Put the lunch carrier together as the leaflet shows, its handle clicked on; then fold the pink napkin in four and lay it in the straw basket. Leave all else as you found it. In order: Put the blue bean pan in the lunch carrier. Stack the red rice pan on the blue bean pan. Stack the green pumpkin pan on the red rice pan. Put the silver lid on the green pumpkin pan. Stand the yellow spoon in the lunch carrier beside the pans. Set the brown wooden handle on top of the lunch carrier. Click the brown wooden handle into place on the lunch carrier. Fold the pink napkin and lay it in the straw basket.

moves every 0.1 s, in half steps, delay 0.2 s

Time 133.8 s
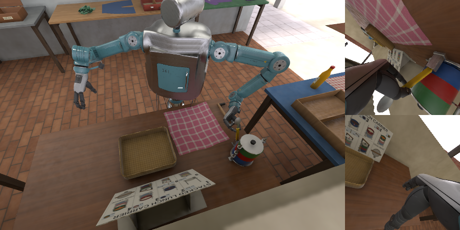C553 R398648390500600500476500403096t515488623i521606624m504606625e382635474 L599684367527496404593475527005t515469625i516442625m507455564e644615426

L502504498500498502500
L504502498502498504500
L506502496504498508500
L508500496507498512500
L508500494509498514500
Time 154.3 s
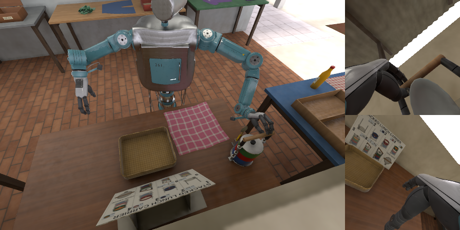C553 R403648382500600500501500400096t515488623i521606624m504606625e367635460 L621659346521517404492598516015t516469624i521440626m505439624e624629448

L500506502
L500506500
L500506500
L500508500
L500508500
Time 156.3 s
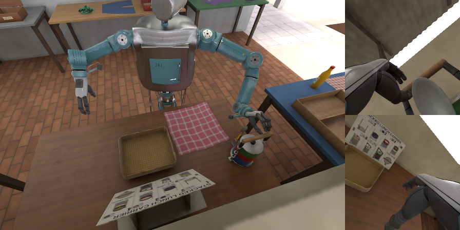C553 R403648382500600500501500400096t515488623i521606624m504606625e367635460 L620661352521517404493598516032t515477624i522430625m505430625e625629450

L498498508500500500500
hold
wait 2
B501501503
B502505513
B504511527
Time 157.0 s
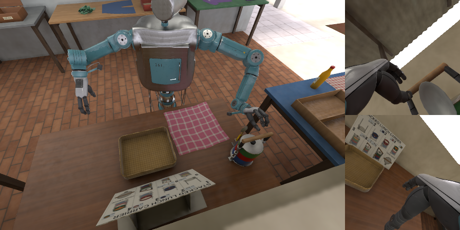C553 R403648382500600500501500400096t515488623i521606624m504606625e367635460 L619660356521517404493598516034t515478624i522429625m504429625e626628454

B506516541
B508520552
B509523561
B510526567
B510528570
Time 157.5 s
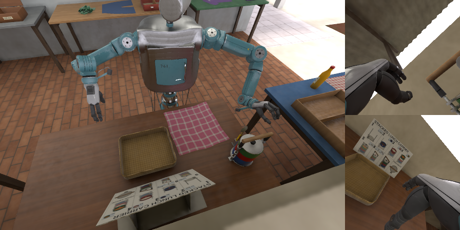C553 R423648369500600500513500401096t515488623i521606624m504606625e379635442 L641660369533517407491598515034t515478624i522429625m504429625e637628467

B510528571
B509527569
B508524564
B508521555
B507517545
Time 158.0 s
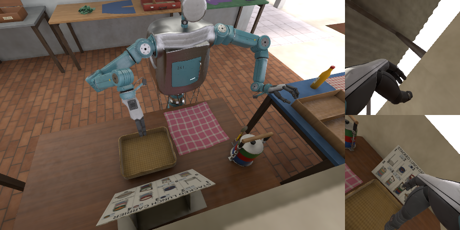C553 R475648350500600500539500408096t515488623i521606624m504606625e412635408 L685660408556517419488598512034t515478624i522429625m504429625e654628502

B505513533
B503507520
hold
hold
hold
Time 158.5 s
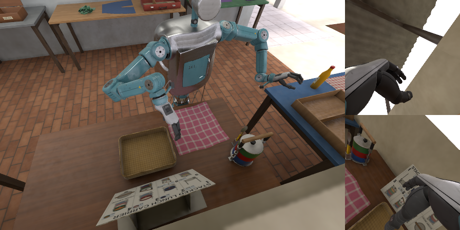C553 R507648346499600500553500415096t515488623i521606624m504606625e435635393 L705661436568517429486598510034t515478624i522429625m504429625e660628524

hold
hold
hold
hold
R520492499500502500500t500504501i500497501m500496500
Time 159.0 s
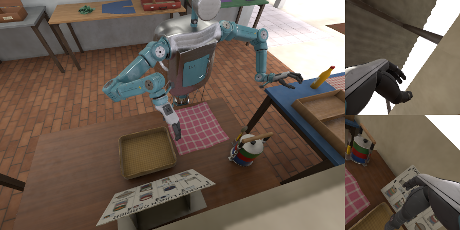C553 R506648345500600500553500415096t515488623i521606624m504606625e435635393 L704660436568517429486598510034t515478624i522429625m504429625e660628523

R544484498500504500500i500495501m500495500
R572484496500506500500t500504501m500495500
R592490495500506500500t500507500i500494500m500495500
R604492497500508500500t500506500i500495500m500495500e603510445
R608494497500508500500t500505500i500495500m500495500e602494451
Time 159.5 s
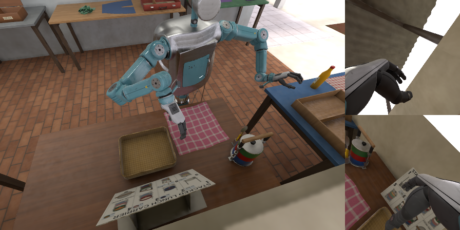C553 R515646345500600500551500414094t515492624i521601625m504602625e444636386 L704660436568517429486598510034t515478624i522429625m504429625e660628523

R608496497500508500500t500505500i500495500m500495500
R606498495500508498500t500506500i500495500m500495500
R606500495498508498500i500495500m500495500
R606500497498508500500t500505500i500495500m500495500
R608500497500508500500t500505500i500495500m500495500
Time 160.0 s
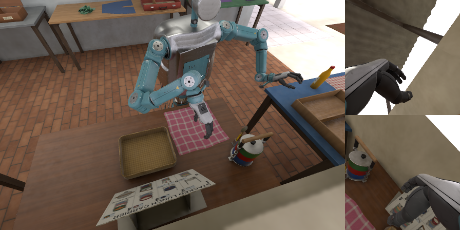C553 R543644344500600500545501410077t515501624i521592625m504594625e472637374 L704660436568517429486598510034t515478624i522429625m504429625e660628523

R608500497500508498500t500505500i500495500m500495500
R606500495498508498500t500505500i500495500m500495500
R604500495498508498500t500505500i500495500m500495500
R602502495500508498500t500505500i500495500m500495500
R600504497500508498500t500504500i500495500m500495500e581460518
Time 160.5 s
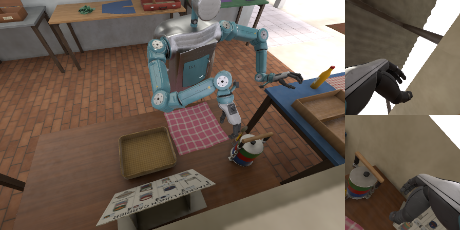C553 R571644343499600500537500407062t515509624i521584625m504586625e500633373 L704660436568517429486598510034t515478624i522429625m504429625e660628523

R596506497500508500500t500504500i500495500m500495500e575452522
R590508496498508498500t500504500i500495500m500495500e578458530
R588514496500506498500t500504500i500495500m500495500
R582518496500506498500t500504500i500495500m500495500
R560524497t500504500i500495500m500495500e554468535
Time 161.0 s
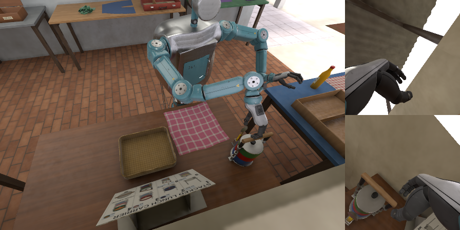C553 R597645342499600500530500405047t515515624i521576625m504578625e523623380 L704660436568517429486598510034t515478624i522429625m504429625e660628523

R538526496498502498500t500504500i500495500m500495500e531476523
R518518495t500504500i500495500m500495500
Rt500504500i500495500m500495500
Rt500504500i500495500m500495500
Rt500504500i500495500m500495500
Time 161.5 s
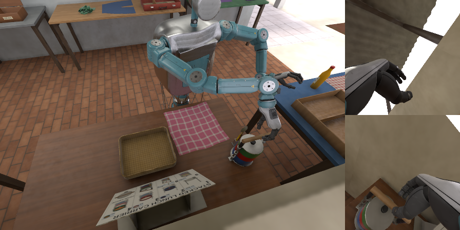C553 R611650341499600499527500404034t515521624i521569625m504570625e536616389 L704660436568517429486598510034t515478624i522429625m504429625e660627523

Rt500504500i500495500m500495500
Rt500505500i500495500m500495500
Rt500505500i500494500m500495500
Rt500505500i500494500m500495500
Rt499505500i500494500m500495500
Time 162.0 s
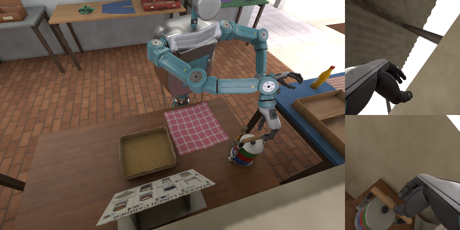C553 R611651341500600499527500404020t516527624i521561626m504562625e536616389 L704660436568517429486598510034t515478624i522429625m504429625e660628523

R502500500t499505500i500494500m500495500
Rt500505500i500495500m500495500
Rt500505500m500495500
Rt500505500m500496500
Rt500505500
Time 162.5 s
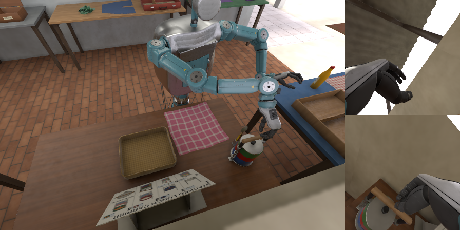C553 R612651341500600499527500404004t515534624i521552626m504555626e536616389 L704660436568517429486598510034t515478624i522429625m504429625e660628523

Rt500505500
R498508500t500502499i500498499m500499499
R498522500t501506498i500496498m500498499e494506494
R498532498502500500500t501510496i499493497m500497498e492506492
R498528498t500504499i500497499m500499500e494504494
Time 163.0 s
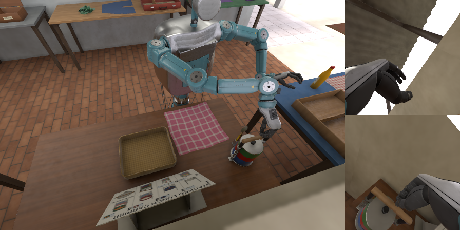C553 R612651341500600499527500404000t515540625i521551626m504551625e536616389 L704660436568517429486598510034t515478624i522429625m504429625e660628523

R500520498e496504498
R500514500e498502498
R500514500e498502498
R500518502e498502498
R500522502t501505498i499496498e498504498
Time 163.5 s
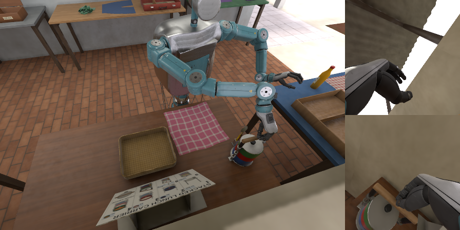C553 R611657341500600500527500404000t515541624i521551626m504549625e535617387 L704660436568517429486598510034t515478624i522429625m504429625e660628523

R500528502t501506498i499492498m500499501e498506498
R500530502
Rm500499501
hold
hold
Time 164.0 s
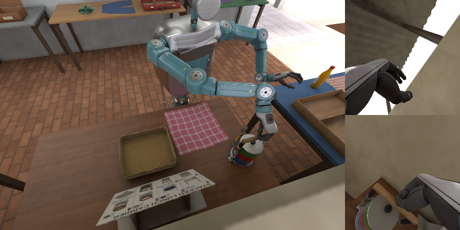C553 R612657341500600499527499404000t515540624i521549625m504548623e535616387 L704660436568517429486599510034t515478624i522429625m504429625e660628523

R498518504t501505498i499496499m500501501
R498508504t501496500i500506501m499510502
R498502504t501486501i501518502m500516502e498490496
R500494502t500484500i500519501m500520502e498484498
R500492500i500518499m500517501e498486498
R500494500t500494500i499508499m500508500e500490498
Ri500503499
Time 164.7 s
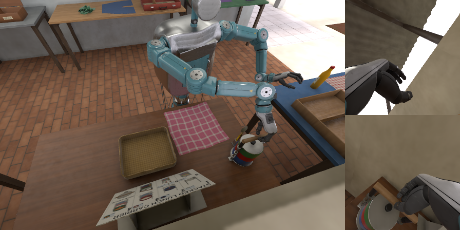C553 R611657341500600500527500404019t515529625i522563627m504563625e534614387 L704660436568517429486598510034t515478624i522429625m504429625e660628523

hold
R500502500i500499500
R500504500
R500510500
R500514500
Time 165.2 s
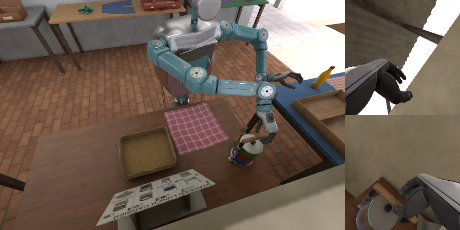C553 R611657341500600500527500404032t515523625i521571625m504571625e534613386 L704660436568517429486598510034t515478624i522429625m504429625e660628523

R500518500
R500516500
R500514500
R500510498
hold
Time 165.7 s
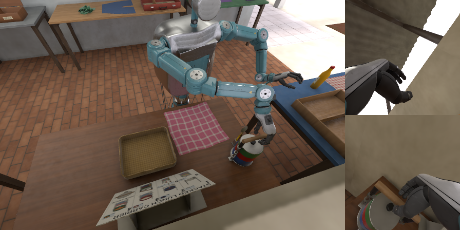C553 R611660341500600500527500404032t515523625i521570625m504571625e534615386 L704660436568517429486598510034t515478624i522429625m504429625e660628523

R500502500
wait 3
Rt500506500i500495500m500495500
hold
Rt500506500i500494500m500495500
Rt500505500i500494500m500495500
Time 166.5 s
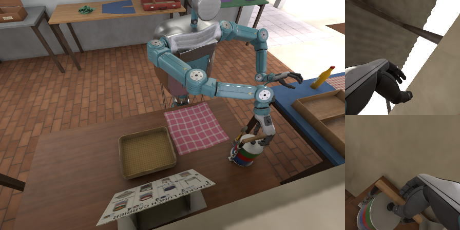C553 R611661341500600500527500404030t515525625i521569626m504570625e534616386 L704660436568517429486598510034t515478624i522429625m504429625e660628523

Rt500502500i500494500m500495500
Rt500499500i500494500m500495500
Ri500499500m500495500
Rt500505499i500497499m500499500
Rt501512497i500494498m500499499
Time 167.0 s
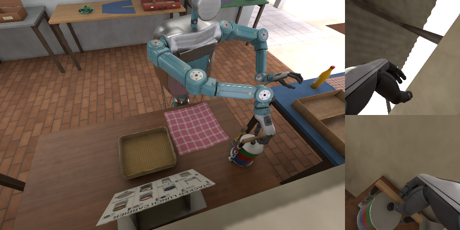C553 R611661341500600500527500404017t515529625i521561626m504562625e534616386 L704660436568517429486598510034t515478624i522429625m504429625e660628523

Rt501517495i499490497m500497498
Rt501518495i499488496m500495498
Rm500495498
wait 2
R500498500
hold
R500496500
R500494500
Re500490500
hold
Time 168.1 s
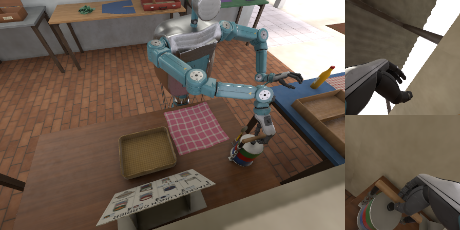C553 R611661341500600500527500404015t515531625i521560626m504561625e534616386 L704660436568517429486598510034t515478624i522429625m504429625e660628523

hold
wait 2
R500498500t501509498i500494498m500497499
R500502500t500501500i500500501m500499500
Rt500499500i500501500m500501500
Rt500499500i500502500m500502500
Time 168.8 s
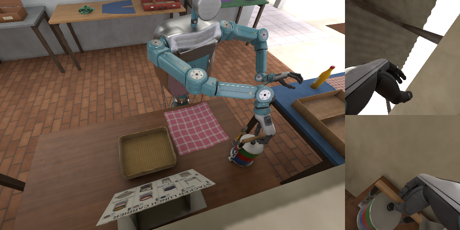C553 R611661341500600500527500404015t515530625i521560626m504561625e534615386 L704660436568517429486598510034t515478624i522429625m504429625e660628523

Rt500498499i500502499m500503499
R500498500t500498500i500503500m500503500
R500476500t500493499i500509499m500508500
R500452500t500494500
R500444502m500505500
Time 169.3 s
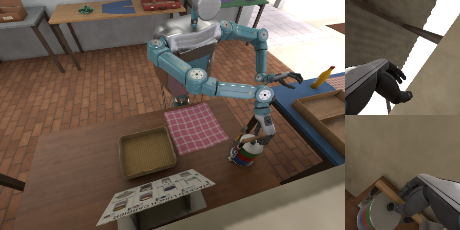C553 R611661341500600500527500404022t515527625i521564626m504565625e534615387 L704660436568517429486598510034t515478624i522429625m504429625e660628523

R500450502i500502500
R500470500e500476502
hold
hold
Rt500501500
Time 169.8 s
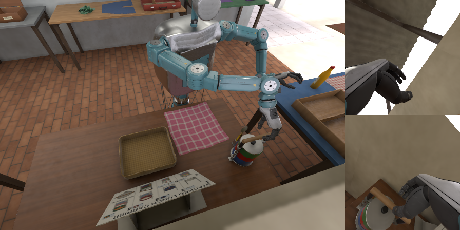C553 R612649341500600500527500404034t515522625i521571625m504571625e535608387 L704660436568517429486598510034t515478624i522429625m504429625e660628523

hold
B498497495
B492489482
B485478465
B478469451
R492498498 B473464442
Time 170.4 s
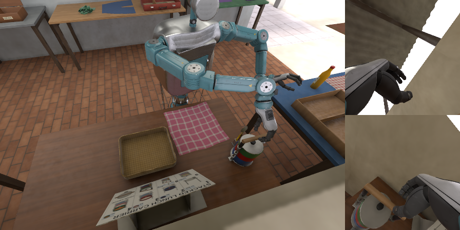C553 R603650339499600500523500403034t515522625i521571625m504571625e530608387 L699661430565517426486598510034t515478624i522429625m504429625e658628520

B472463440
B475466444
B480473455
B487482471
B495493488
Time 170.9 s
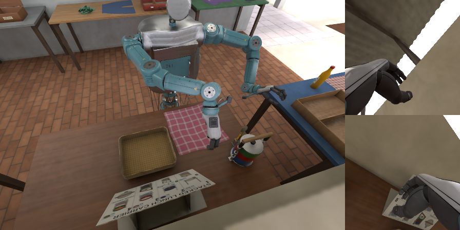C553 R543649329500600500502500400034t515523625i521571625m504571625e485608392 L657660398548517414489599513034t515478624i522429625m504429625e639628495

hold
hold
hold
hold
hold
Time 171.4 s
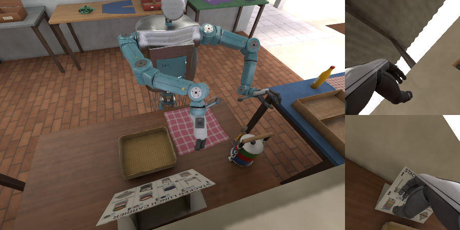C553 R535650329500600500499500400034t515523625i521571625m504571625e474608395 L651661393545517412489598514034t515478624i522429625m504429625e633628490

hold
R501508522500488500500t500498500i500502500m500503500 L480506493510508498500t500503500i499497500m500496500
R498518550500476500500t500492500i500508500m500508500 L455510486520518493500t500508500i499492500m500492500
R498532574500464500500 L433518479529528489500
R499544592500454500500 L419528472537534488500
